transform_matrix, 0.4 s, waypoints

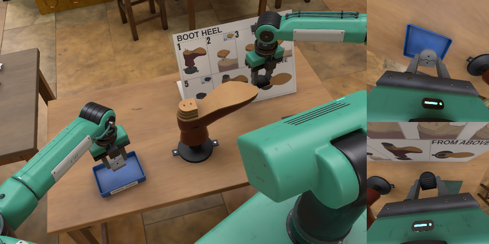R 532 -419 147, 0 0 -100, -22 -97 0, 43. L 602 119 102, 0 0 -100, -10 -100 0, 45. Camera 1 235 989, 52 -32 -79, -60 -79 -7
right matrix: 0.975 -0.222 -0.003 0.532 -0.222 -0.975 0.002 -0.419 -0.004 -0.001 -1.000 0.147; gripper: 0.043
left matrix: 0.995 -0.097 0.001 0.602 -0.097 -0.995 0.000 0.119 0.001 0.000 -1.000 0.102; gripper: 0.045

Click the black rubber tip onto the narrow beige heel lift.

right matrix: 0.998 -0.059 -0.007 0.580 -0.059 -0.998 -0.009 -0.378 -0.007 0.010 -1.000 0.269; gripper: 0.033
left matrix: 0.995 -0.097 0.000 0.602 -0.097 -0.995 -0.001 0.119 0.000 0.001 -1.000 0.102; gripper: 0.035
